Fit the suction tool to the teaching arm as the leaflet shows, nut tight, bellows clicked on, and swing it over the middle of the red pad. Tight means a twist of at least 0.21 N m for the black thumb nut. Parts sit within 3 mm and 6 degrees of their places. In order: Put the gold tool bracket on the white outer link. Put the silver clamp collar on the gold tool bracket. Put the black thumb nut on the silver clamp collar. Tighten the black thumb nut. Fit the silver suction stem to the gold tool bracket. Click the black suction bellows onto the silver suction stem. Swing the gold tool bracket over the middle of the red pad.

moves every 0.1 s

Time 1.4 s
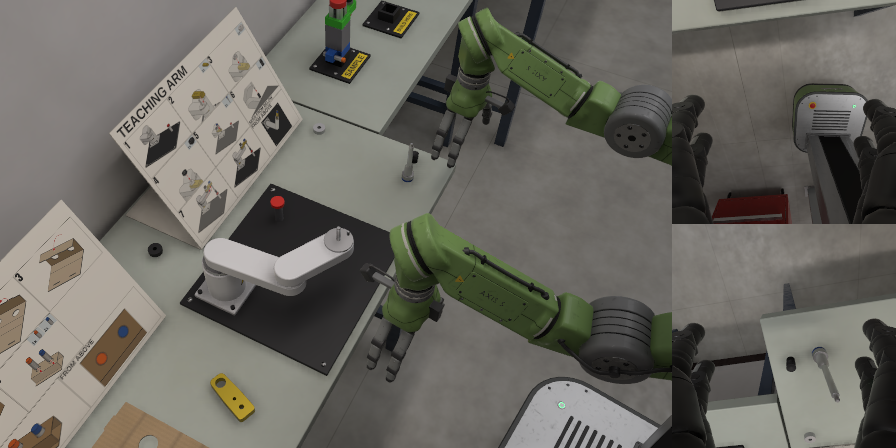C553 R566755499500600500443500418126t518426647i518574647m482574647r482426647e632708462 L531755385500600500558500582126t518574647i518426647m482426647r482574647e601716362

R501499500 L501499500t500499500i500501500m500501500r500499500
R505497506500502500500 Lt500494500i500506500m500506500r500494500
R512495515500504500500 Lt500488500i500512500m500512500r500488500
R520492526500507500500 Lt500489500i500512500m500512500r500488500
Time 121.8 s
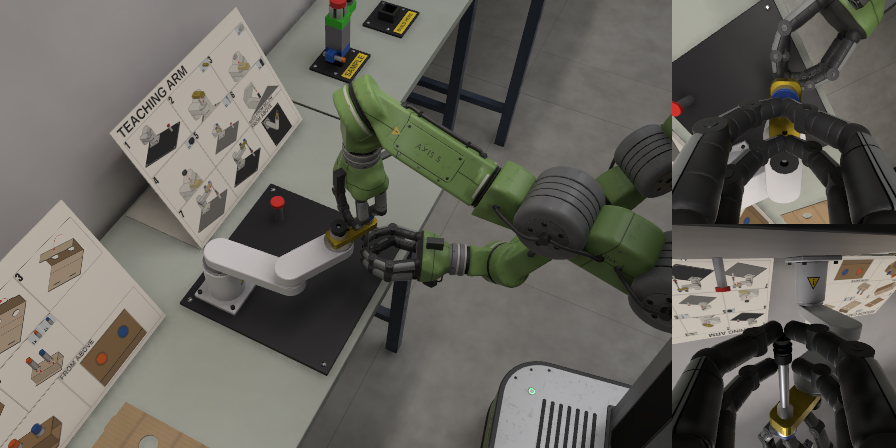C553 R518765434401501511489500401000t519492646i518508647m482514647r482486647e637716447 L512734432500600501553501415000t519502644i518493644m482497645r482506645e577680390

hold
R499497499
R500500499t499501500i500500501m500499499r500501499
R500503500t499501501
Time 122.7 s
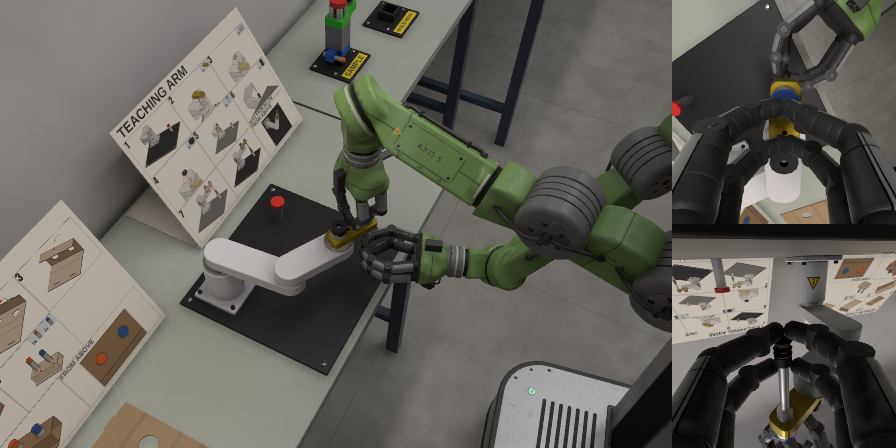C553 R517766434401499511489500401000t517493648i518508646m482513647r482487646e635717447 L512734432500600501554501416000t519502644i518493644m482497645r482506645e577680390

Rt501499499i500500501r500501500 L502507499t500472482i500540471m500540468r500459469
Rr500501500 L502500499t500485490i500527483m500526481r500472481
Rt500499500i500501500m500501500r500499500 L502492499t500512501i500497499m500495498r500503498
Rt499499501m500502500 L502485499t500526502i500474502m500470501r500526501
R502500500t499498501i500502500m500502500r500498500 L502481499t500530502i500471502m500468502r500529502
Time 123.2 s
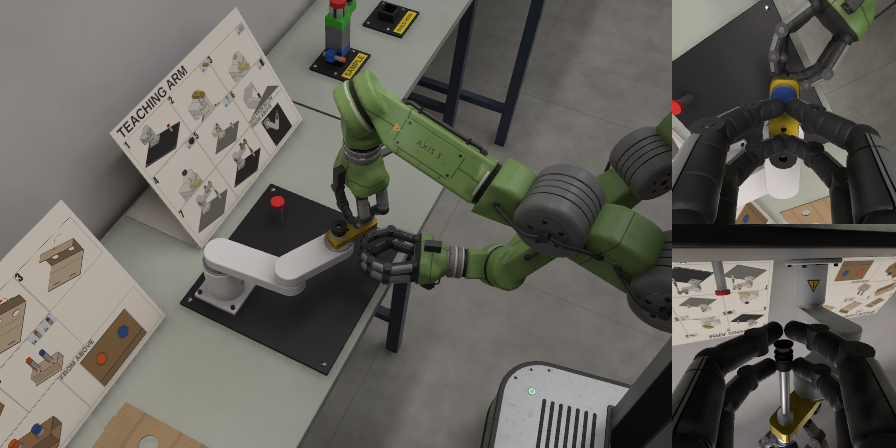C553 R517767434401500511489500401001t518492647i518509646m482515647r482485647e635717447 L512731432500600500554500416008t519513645i518489644m482490644r482511644e577678390

Rt500497500i500503500m500502500r500498500 L502487499t500523501i500475502m500474502
Rt500493500i500506500m500505500r500495500 Lt500511500
Rt501488499i500512500m500510500r500490500
R502500500t501486499i500514500m500513499r500487499
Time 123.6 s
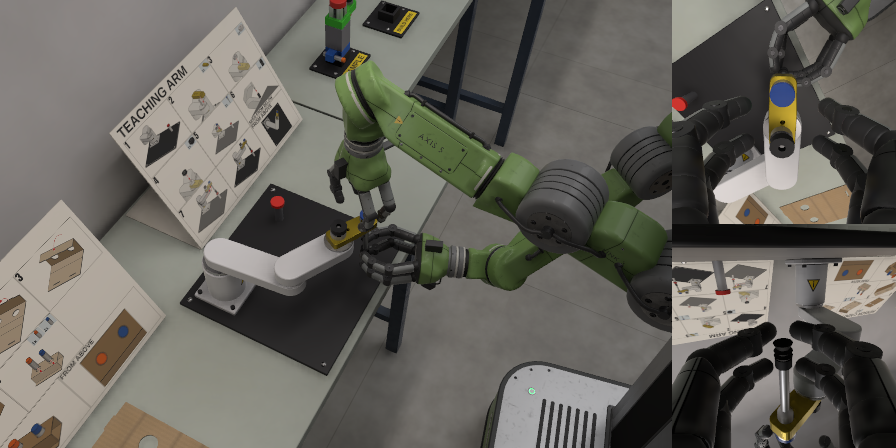C553 R517766434401500511489500401014t517484647i518514646m482519647r482480647e635717447 L512728431500600500554500416055t519536646i518465646m482465647r482535647e577676390

R510500499m500508499r500491499
R519499497m500503500r500497500
R526499496t500499500m500498500r500501500
R529499497r500503500
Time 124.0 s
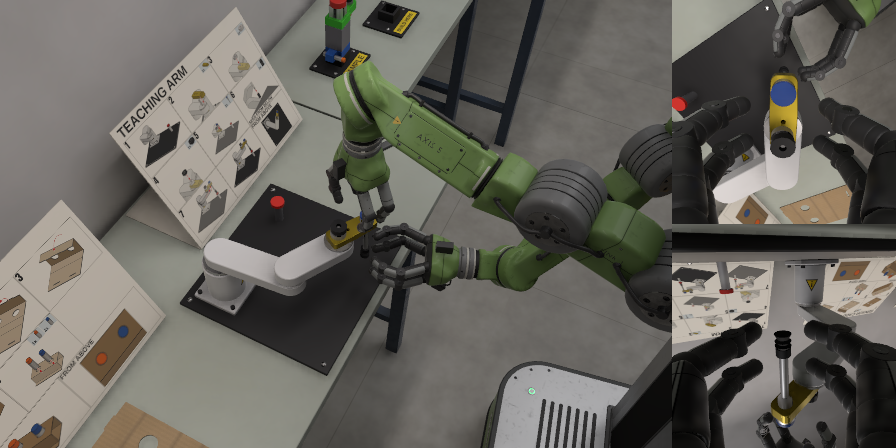C553 R523767433401500511489500401034t518475647i518525646m482527647r482473646e641717448 L512728431500600500554500416056t519536646i518464646m482464647r482535647e577676390

R526499497r500502500
R521500498
R511500498
R504500499
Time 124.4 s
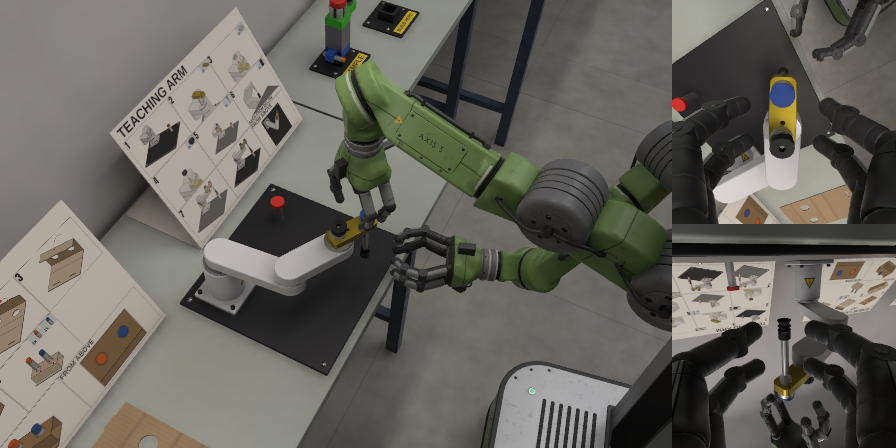C553 R532767432401500511489500401034t518475647i518525646m482525646r482474646e647716450 L512728431500600500554500416056t519536646i518464646m482464647r482535647e577676390

hold
hold
hold
hold
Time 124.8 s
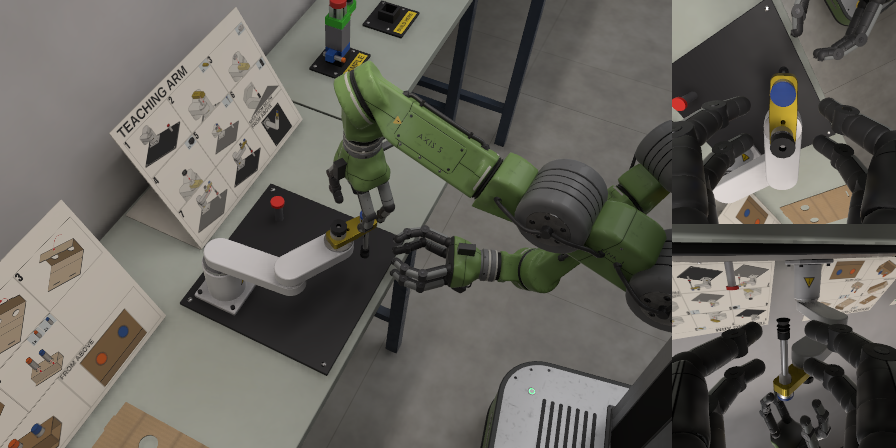C553 R532766432401500511489500401034t518475647i518525646m482525646r482474646e647716450 L512728431500600500554500416056t519536646i518464646m482464647r482535647e577676390

L502499500
R502499499 L502499499
L502499499
hold
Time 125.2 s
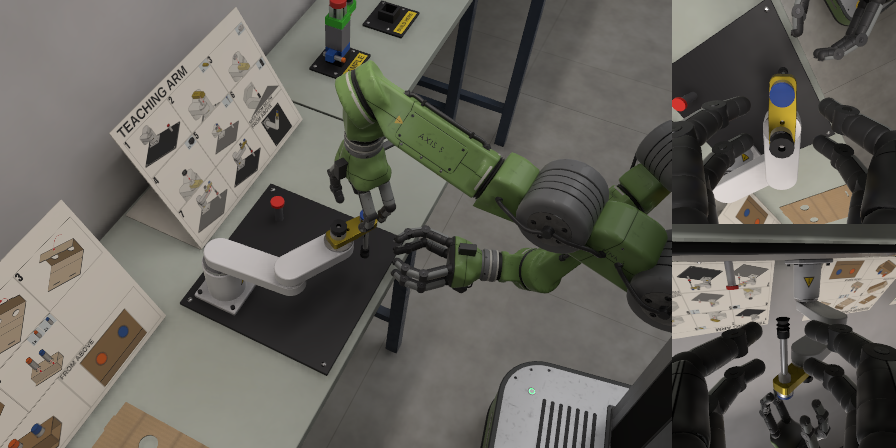C553 R532766432401500511489500401034t518475647i518525646m482525646r482474646e648716450 L513728431500600500554500416056t519536646i518464646m482464647r482535647e577676390

hold
R491499501 Lt500495500i500505500m500505500r500495500
R481499503
R475498503 Lt500495500m500505500r500495500
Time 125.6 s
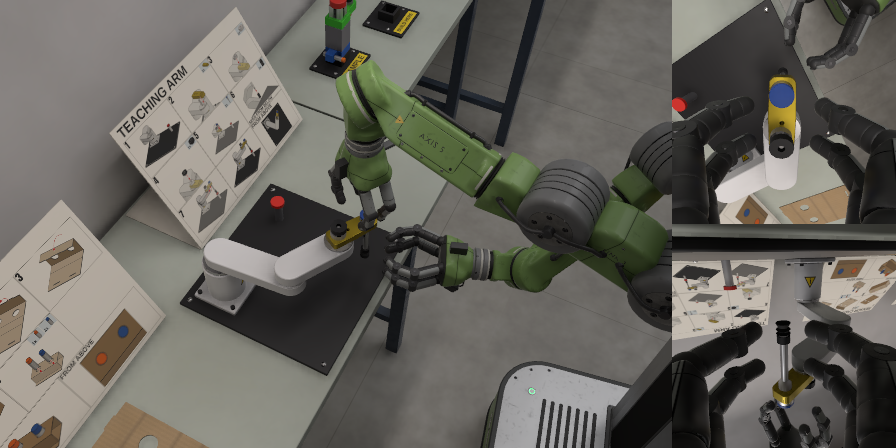C553 R527766433401500511489500401034t518475647i518525646m482525646r482474646e645717449 L513728431500600500554500416048t519532646i518468646m482468647r482531647e577676390

R475498503 Lt500495500i500505500m500505500r500495500
R476498503 Lt500495500i500505500m500505500r500495500
R480498503 Lt500495500m500505500r500495500
R488498502 Lt500495500i500504500m500505500r500495500
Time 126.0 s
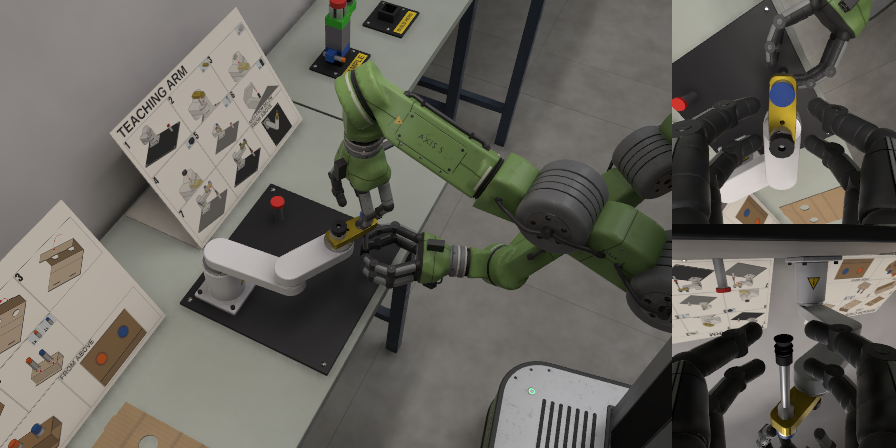C553 R517766434401500511489500401034t518475647i518525646m482525646r482474646e637717447 L512728431500600500554500416037t519526646i518473646m482474647r482526647e577676390

Lt500495500i500504500m500505500r500495500
Lt500495500i500504500m500505500r500495500
Lt500495500i500504500m500505500r500495500
Lt500495500i500504500m500505500r500495500
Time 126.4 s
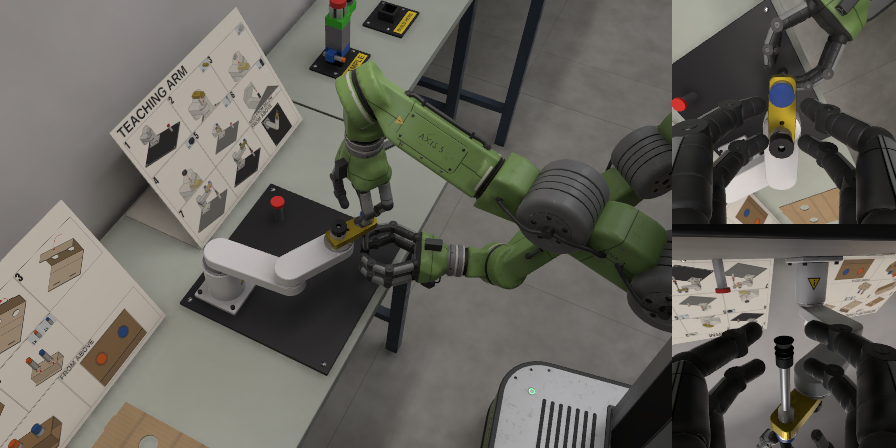C553 R517766434401500511489500401034t518475647i518525646m482525646r482474646e636717447 L513728431500600500554500416026t519519646i518477646m482479647r482520647e577676390

Lt500495500i500504500m500505500r500495500
Rt500517500i500492502m500490501r500510501 Lt500495500i500504500m500505500r500495500
Lt500496500i500504500m500505500r500494500
Ri500491501m500490500r500511500 Lt500496500i500504500m500505500r500494500
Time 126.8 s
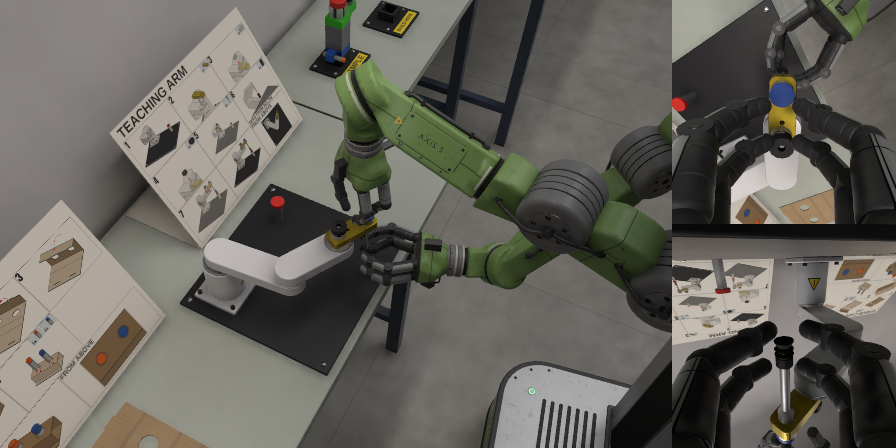C553 R517766434401500511489500401014t518490647i518519648m482517647r482482647e636717447 L513728431500600500554500416016t519513646i518482646m482485647r482514647e577676390

Ri500488498m500494499 Lt500496500i500504500m500505500r500494500
Ri500490498 Lt500496500i500504500m500505500r500494500
Ri500493499 Lt500496500i500504500m500505500r500494500
Lt500496500i500504500m500505500r500494500
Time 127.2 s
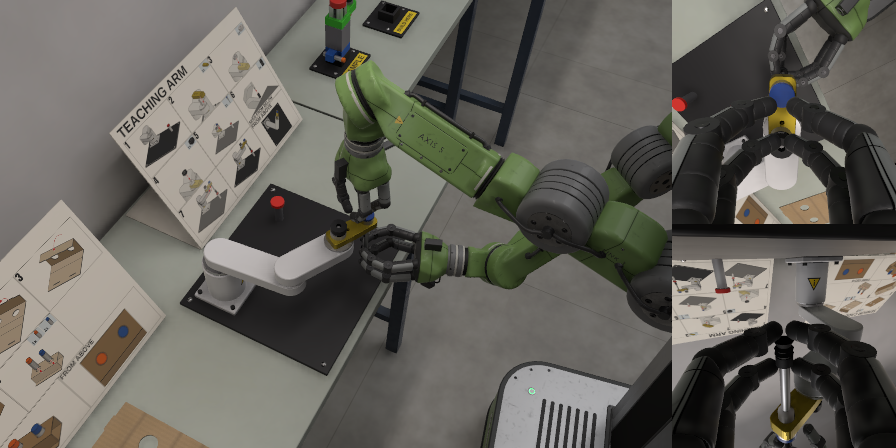C553 R517766434401500511489500401001t518492647i518509647m482514647r482486647e636717447 L513728431500600500554500416006t519508646i518487646m482491647r482507647e577676390

Lt500496500i500504500m500505500
Lt500496500i500504500m500505500
Li500504500r500498499
Li500504500
Li500505500m500503499
Li500503500
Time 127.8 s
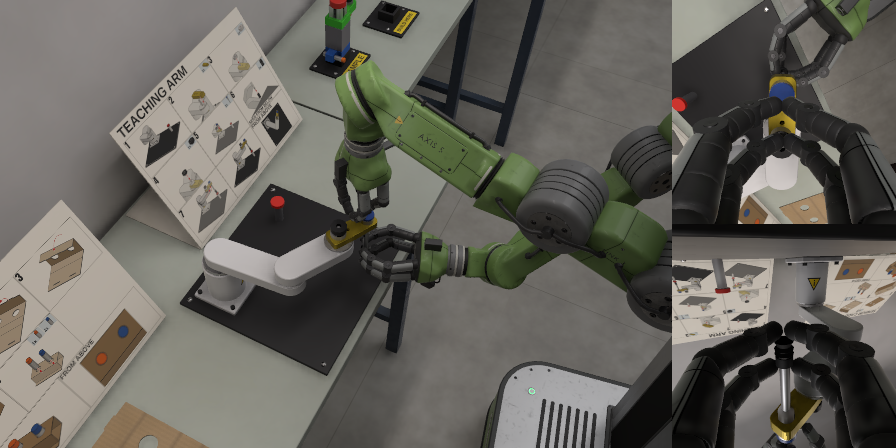C553 R517766434401500511489500401001t518492647i518508647m482514647r482486647e636717447 L513728431500600500554500416000t519505647i518491647m482493648r482507648e577676390

L501503500t500496499i500505498m500508497r500492497
L501511500t500496498m500507497r500493497
L501515500
L501513499i500504498m500506497
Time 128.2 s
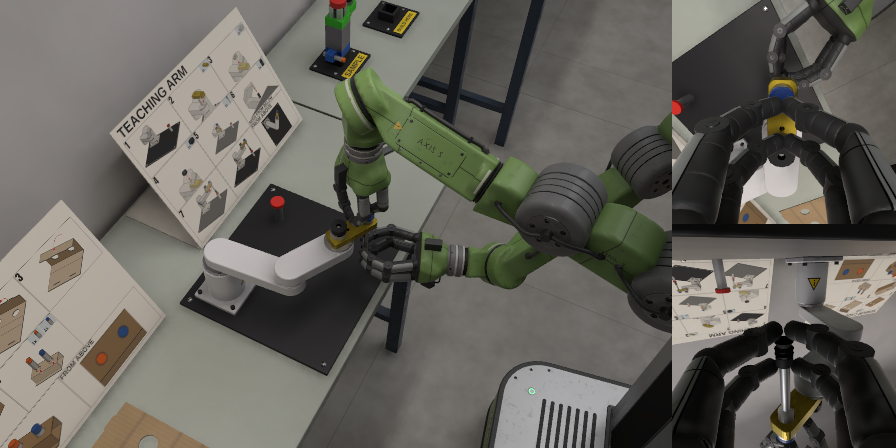C553 R517766434401500511489500401001t518492647i518508647m482514647r482486647e636717447 L513732431500600500554500416000t519504647i518492647m482494648r482506648e577678390

L501510499i500505498m500507497r500493497
R501497500 L502508499t500496499i500505498r500492497
R501496500 L502510499t500485492i500521489m500523487r500477487
R500496500 Lt500474484i500535476m500537473r500462473
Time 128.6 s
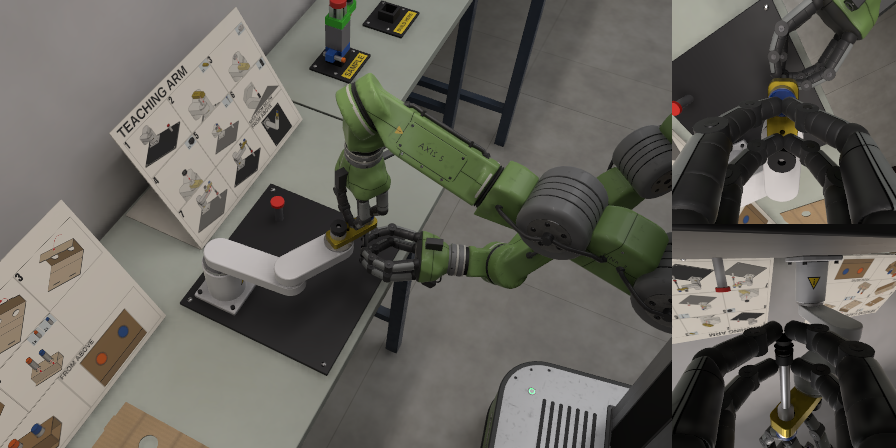C553 R517765434401500511489500401001t519492647i518508647m482513647r482487647e636717447 L513733431500600501554501416000t519503646i518492646m482495647r482506647e577679390

R499495500t500501500i500499500 Lt500470478i500542467m500544463r500456463
R499494500 Lt500471479i500541468m500543464r500457464
Ri500498499 Lt500471480i500541469m500543465
Rt498501499 Lr500457465
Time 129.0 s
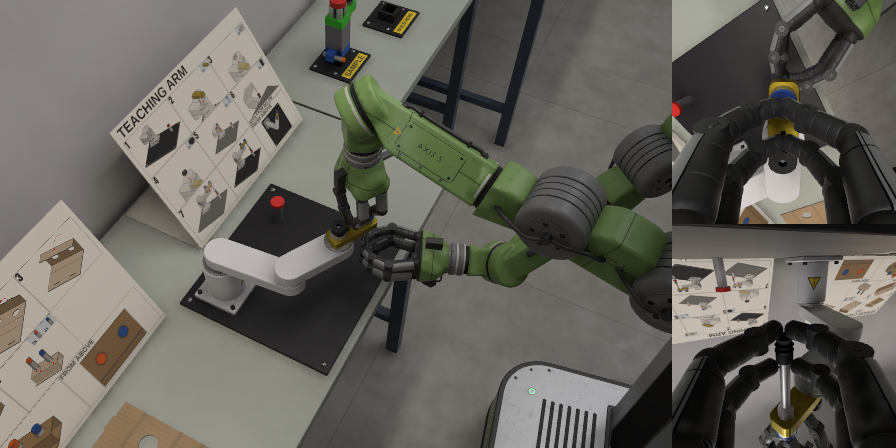C553 R517765434401501511489500401000t519492647i518508647m482513647r482487647e636716447 L512734432500600501553501415000t519502645i518493645m482496646r482505646e577679390

Ri500497498
hold
hold
R499497500t500500501i500500501 Lt500476484i500536475m500538471r500462471
R500499499t500500501 Lt500498495i500513491m500514489r500486489
